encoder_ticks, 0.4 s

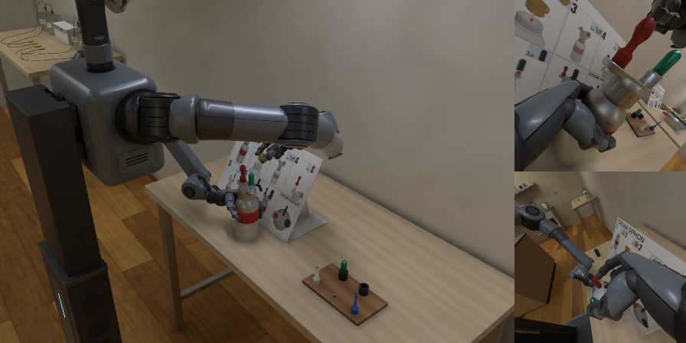R joints 73 58 -99 78 -24 64 146, 480 -77 307, -76 28 -59, 49 84 -24, 32, tips 17 13 123, 26 79 125, 6 44 75, -13 40 67. L joints 48 36 -106 68 -110 -40 -102, 446 -45 94, -10 -95 -29, -99 10 0, 65, tips 17 -5 124, 27 -87 125, 6 -86 125, -16 -90 120. Torso joints 812. Base. Camera -368 -1128 1010, 54 69 -49, 78 -62 -1
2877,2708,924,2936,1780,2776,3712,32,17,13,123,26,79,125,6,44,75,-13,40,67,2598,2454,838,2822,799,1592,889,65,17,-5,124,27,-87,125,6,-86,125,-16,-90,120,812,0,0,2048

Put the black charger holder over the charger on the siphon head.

2877,2707,924,2935,1780,2776,3711,32,17,13,123,26,79,125,6,44,75,-13,40,66,2598,2453,838,2821,798,1592,890,70,18,-2,123,27,-91,125,6,-89,125,-17,-93,120,812,0,0,2048
